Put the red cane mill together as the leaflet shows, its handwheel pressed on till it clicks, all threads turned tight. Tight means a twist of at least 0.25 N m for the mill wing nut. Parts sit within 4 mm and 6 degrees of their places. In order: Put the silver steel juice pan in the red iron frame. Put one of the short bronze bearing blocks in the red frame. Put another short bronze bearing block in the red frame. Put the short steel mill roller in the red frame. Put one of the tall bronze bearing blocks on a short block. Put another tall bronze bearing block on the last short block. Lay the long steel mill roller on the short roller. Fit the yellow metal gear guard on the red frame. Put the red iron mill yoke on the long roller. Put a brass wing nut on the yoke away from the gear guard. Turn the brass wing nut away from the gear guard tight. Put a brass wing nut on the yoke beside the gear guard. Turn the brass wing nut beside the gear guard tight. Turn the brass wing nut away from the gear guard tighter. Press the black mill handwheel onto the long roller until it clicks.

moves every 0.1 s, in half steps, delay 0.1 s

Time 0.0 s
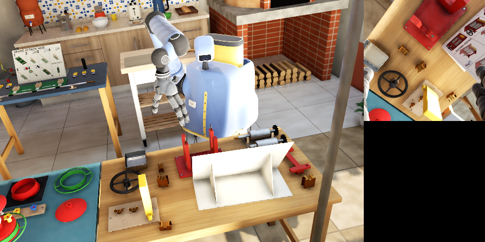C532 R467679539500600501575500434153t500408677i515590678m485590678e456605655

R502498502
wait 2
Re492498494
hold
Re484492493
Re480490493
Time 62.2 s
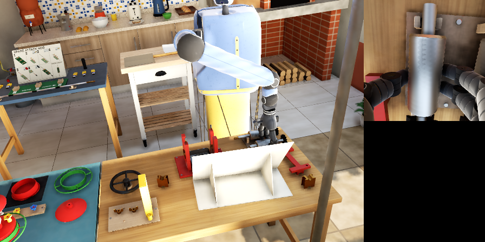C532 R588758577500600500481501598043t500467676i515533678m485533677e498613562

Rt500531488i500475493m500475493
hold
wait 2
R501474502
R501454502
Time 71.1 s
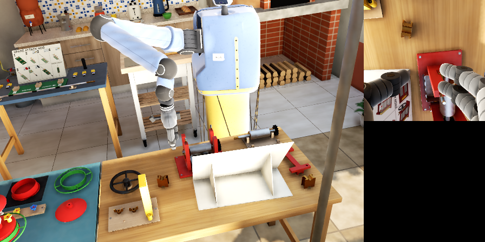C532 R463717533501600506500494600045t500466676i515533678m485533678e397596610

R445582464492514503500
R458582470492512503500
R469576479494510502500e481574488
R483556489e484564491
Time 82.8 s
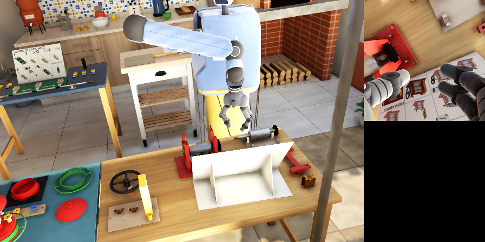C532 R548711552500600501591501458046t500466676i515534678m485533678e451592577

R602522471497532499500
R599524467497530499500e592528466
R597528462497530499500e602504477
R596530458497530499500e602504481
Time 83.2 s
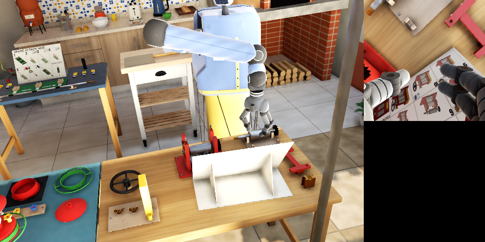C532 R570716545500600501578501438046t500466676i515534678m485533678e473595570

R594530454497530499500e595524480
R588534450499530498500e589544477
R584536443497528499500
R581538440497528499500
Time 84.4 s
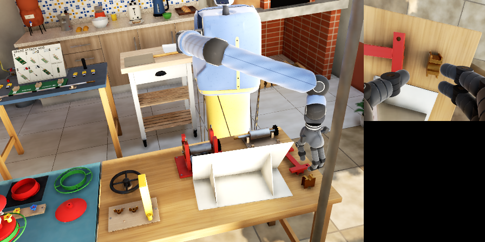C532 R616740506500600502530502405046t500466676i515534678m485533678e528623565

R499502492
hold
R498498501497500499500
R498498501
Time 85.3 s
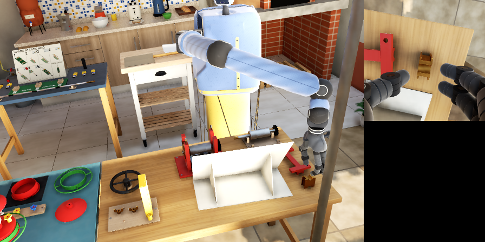C532 R616741504500600500529500404046t500466676i515534678m485533678e528623565

hold
R499498503
hold
hold
R498510501500504500500
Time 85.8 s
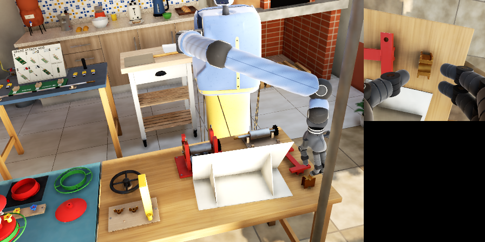C532 R616741504500600500529500404046t500466676i515534678m485533678e528623564

R498524501500510500500
R498542501500510500500e509534497
R497552499498508501500t500503500i500496500m500496500e509538497
R498550501498506501500i500495500e509540497
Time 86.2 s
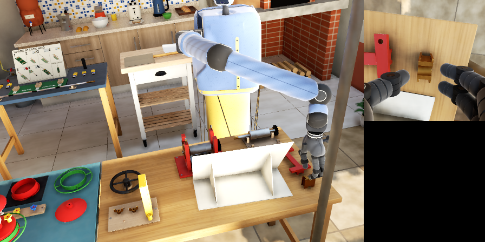C532 R615749504500600500523500403045t500466676i515533678m485533678e529629564

R498538501500504500500t500504500i500495500m500496500e510532499
R499526503500502500500t500504501i500495500m500496500e508526499
R501518502i500495500m500496500
R501508502t500504500m500496500
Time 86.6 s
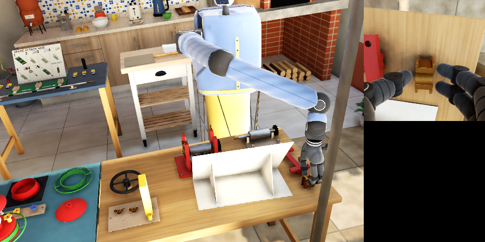C532 R615756504500600500521500402034t500471677i515527678m485528678e530634563

Rt500503499
Rt500511497i500492498m500492498
Rt500502500i500498500m500499500
Rt500508498i500493498m500494499
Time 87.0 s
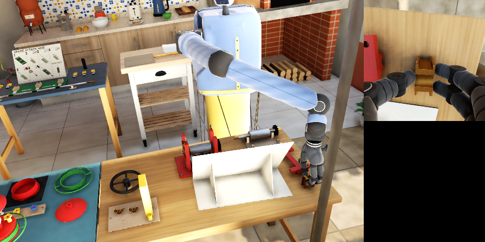C532 R615756504500600500521500402023t500477676i515522677m485522677e530634563

Rt500516494i500487495m500489496
Rt500522491i500483494m500484495
hold
Rt500521491i500482494m500484495
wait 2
R500484506
R498466511500496500500
R488436527500486500500
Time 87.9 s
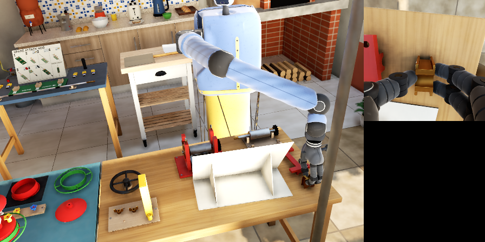C532 R615755504500600500521500402022t500477675i515522677m485522677e528632563

R480410545500478500500e453430499
R471404561500472500500e439418502
R462410568500470500500e440422504
R454420573503466501500e431428507
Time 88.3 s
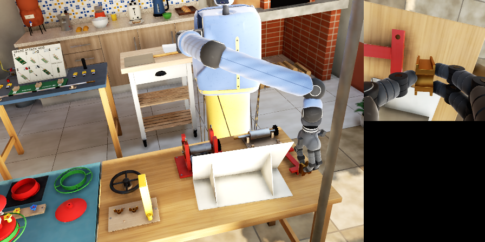C532 R610739514500600499537499407022t500477675i515522677m485522677e515615563

R450428575503466501500e427436509
R444436575503464501500e426440511
R440440576503464501500e424444514
R433446576504464501500e423448516
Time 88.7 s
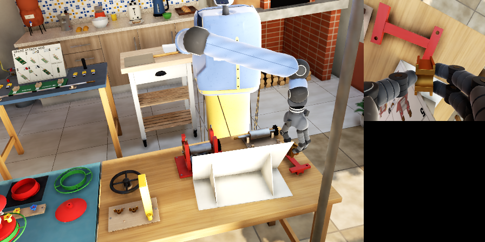C532 R599724529500600498560498420022t500477675i515522678m485522677e499601566

R429452576504462501500e419452518
R424456573503462501500e416454521
R421460570503462501500e419458524
R415462566503462501500e414462528
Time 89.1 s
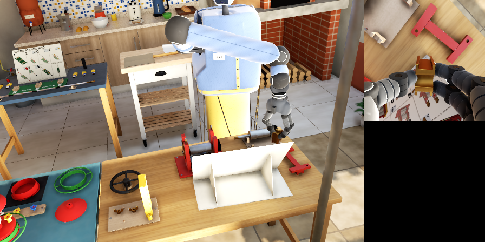C532 R583716544501600498579498439022t500477675i515522678m485522677e480591571

R414464562503462501500e411464531
R410466557503462501500e410468534
R406468552503462501500e411470537
R404470546503462501500e406474541
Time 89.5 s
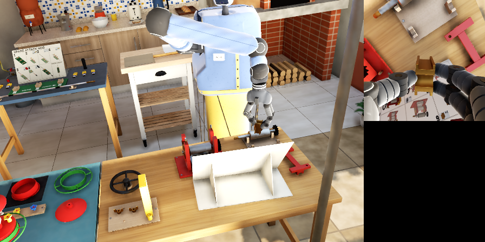C532 R564709556501600499593499463022t500477675i515522678m485522677e460583578

R402472541503462501500e405480544
R397472534503462501500e403482549
R395474526501464502500e402484553
R393478516501466502500e405490556
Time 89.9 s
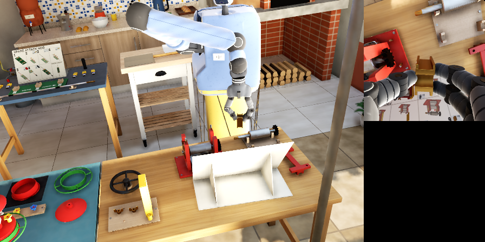C532 R543704564501600499599499490022t500477675i515522678m485522677e439578589

R394484507503466503500e409498555
R406494499503470503500e422506544
R427506492501476502500e441512531
R450518490501484502500e461516516
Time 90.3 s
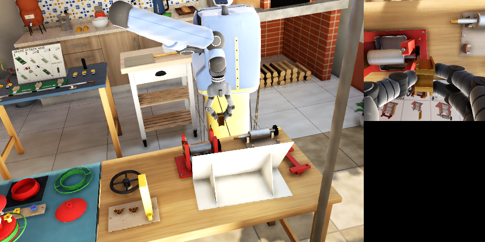C532 R522702565501600500599499513022t500477675i515522678m485522677e423579599

R472524493501492502500e477520502
R489526498499496503500e491520493
R498524501e495518491
R501512502e496512495
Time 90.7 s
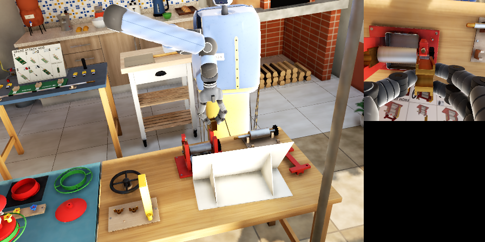C532 R516708563500600500598500519022t500477675i515522678m485522677e420582598

R501500502500500500500e496506499
Re494502502
hold
hold
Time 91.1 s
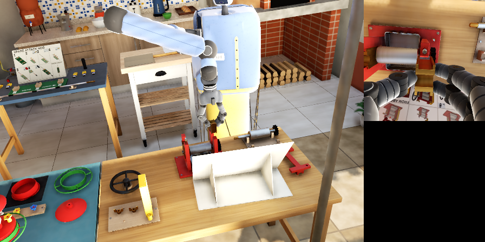C532 R515710563501600500598499519022t500477675i515522678m485522677e420583598

hold
R505494502
hold
hold
hold
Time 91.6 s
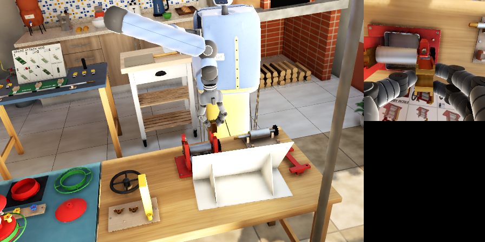C532 R516710563500600500598500519022t500477675i515522678m485522677e420583598

R503498501
R500502500500502500500
R498504501
R498506501500502500500
R500506500
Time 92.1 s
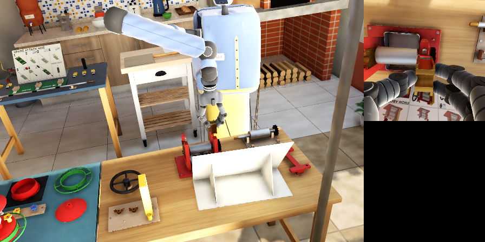C532 R515711563501600500598499518022t500477675i515522678m485522677e420584597

R501506502
R503506501
R503506501
R503506501
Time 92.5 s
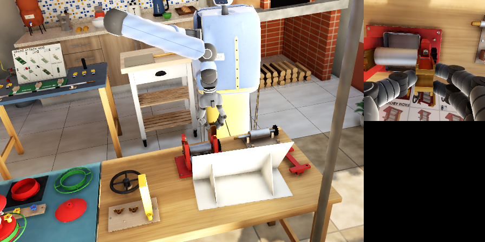C532 R515714562501600500598499518022t500477675i515522678m485522677e420586596

R501506504
R501506504
hold
hold
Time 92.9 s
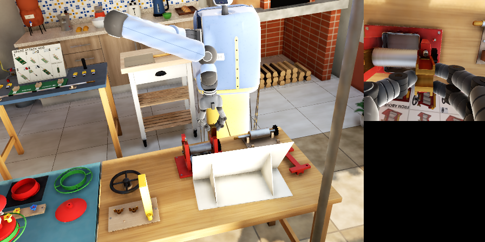C532 R515716563501600500598499518022t500477675i515522678m485522677e420587595

hold
R503510501
R503528501e502520489
R503542501e505526483
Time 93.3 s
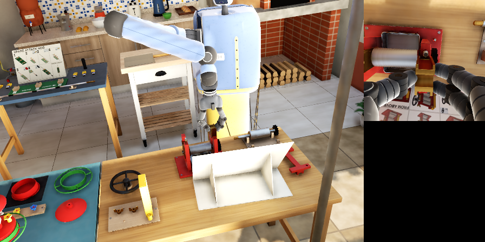C532 R515718563501600500598499518022t500477675i515522678m485522677e420589594

R503544501e502532482
R503540501e500532483
R501532504e500526487
R501522502e499520492
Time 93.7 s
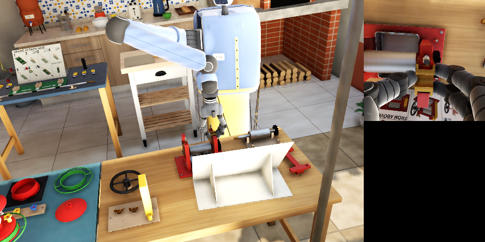C532 R515728562501600501598499518022t500477675i515522678m485522677e421594590

R503516503e498518494
R503510501e499512496
R501506502
hold
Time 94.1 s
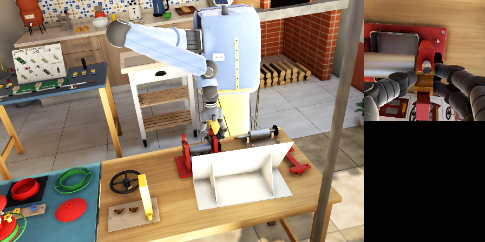C532 R515732562501600500598499518022t500477675i515522678m485522677e422596589

hold
R503498501m500483494
hold
R503500503t500516494i500487495m500487495
Rt500505499i500496499m500496499
Rt500499500i500501500m500501500
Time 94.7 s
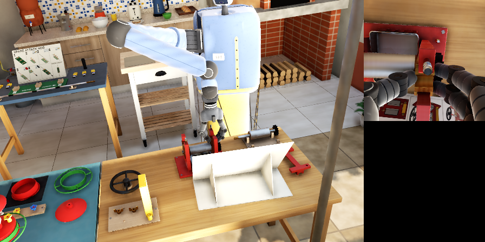C532 R515732562501600500598499518024t500476676i515522678m485522677e422597589

Rt500498500i500502500m500502500
Rt500497500i500503500m500503500
Rt500497500i500504500m500504500
Rt500495500i500505500m500505500
hold
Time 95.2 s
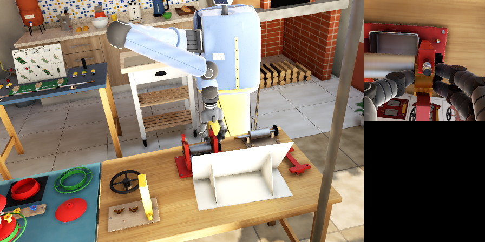C532 R515733563501600500598499518032t500472676i515526678m485526677e422597589

Ri500503500m500503500
Rt500499501
Rm500501501
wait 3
R503476501
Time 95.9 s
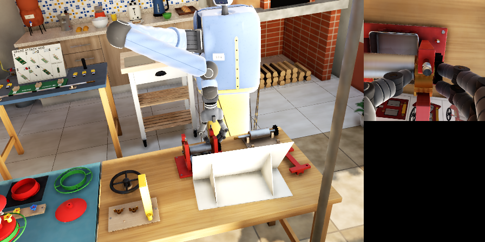C532 R515733563501600500598499518038t500469677i515529678m485529678e422597589

R503456501t500496500i500504501m500504500
R507446502500496500500t500488500i500512501m500512500
R512448504500490500500t500485500i500515500m500515500
R526452508501480502500e519466506
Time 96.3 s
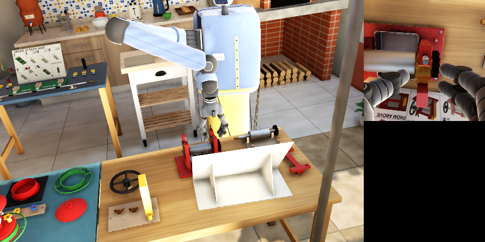C532 R516723563501600500598499521057t500460677i515538679m485539679e421591592

R541460513501472502500e533466497
R553472519500466500500e538476489
R559484528500462500500
R559500535500462500500
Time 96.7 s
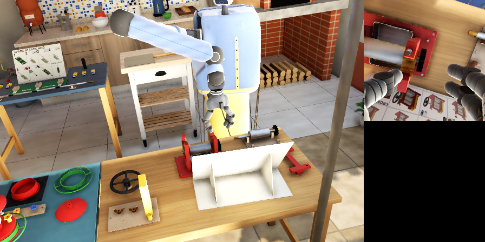C532 R526717566500600500590500544068t500454677i515545678m485544678e430585590

R560508538500462500500
R563514540500462500500
R563520541500462500500e560504471
R566526545500462500500e563506469
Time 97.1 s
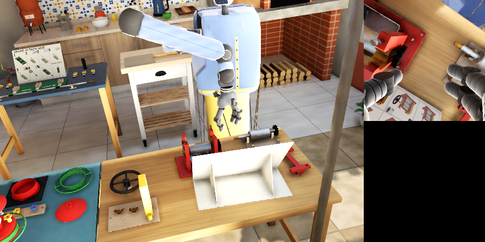C532 R538721575500600500574500567068t500454677i515545678m485544678e442585584

R565526545500464500500e563512469
R563530546500464500500e563518467
R563532546500462500500e565520467
R563534546500462500500e569522467
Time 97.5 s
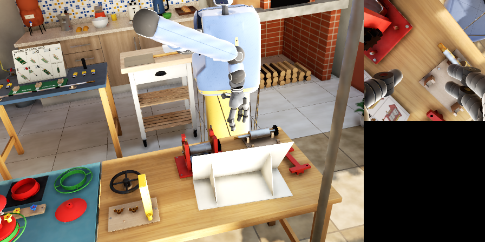C532 R552727584499600500553500585068t500454677i515545678m485544678e458587577

R560532545499464498500e567522472
R558534543499462498500e567524474
R557534541500462500500e567524474
R554532538500462500500e567524479
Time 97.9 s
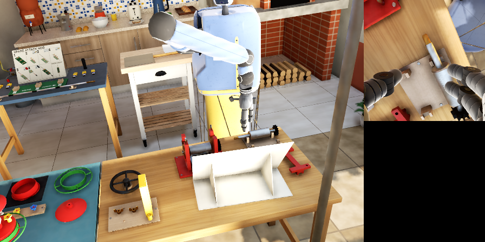C532 R564735593500600500527500596068t500454677i515545678m485544678e475591571

R551528537500462500500e562522483
R547526532500462500500e559520486
R543522527500464500500e551518488
R534516520500468500500e540512492
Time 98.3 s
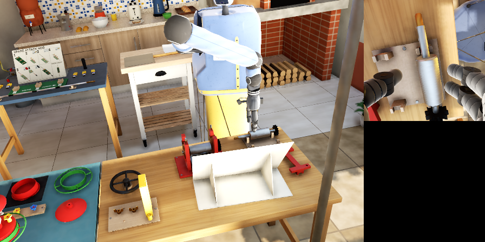C532 R574741599499600500500500600068t500454677i515545678m485544678e489595568

R526510514499472498500e524508496
R517506507499478498500
R510506503500484500500
R504504501
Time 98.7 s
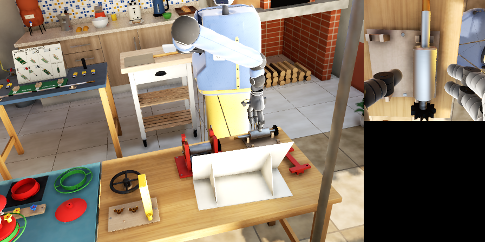C532 R577743601500600500483500598068t500454677i515545678m485544678e494596568

R504500501500498500500
hold
hold
R508504504
R512514504
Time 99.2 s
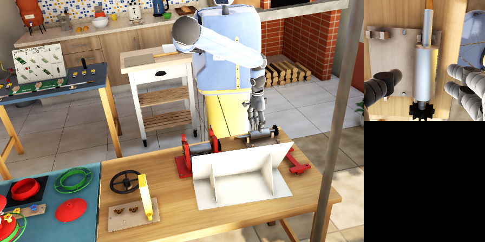C532 R578743601500600500482500598068t500454677i515545678m485544678e495596568

R519532506
R521548505t500504500i500496500m500496500
R517550507t500505500i500490500m500495500
R510542503t500505500i500495500m500495500e515536488
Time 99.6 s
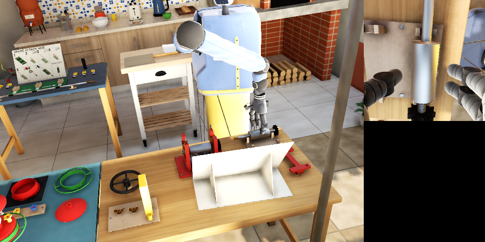C532 R581751602500600500482500598065t500456677i515543678m485543678e501604565

R505532502t500505500i500495500m500495500e510526492
R503522503t500505500i500496500m500494500e502520493
R501510502t500504499i500497499m500497499e499514496
R501504502t500513497i500489498m500490498e495504498
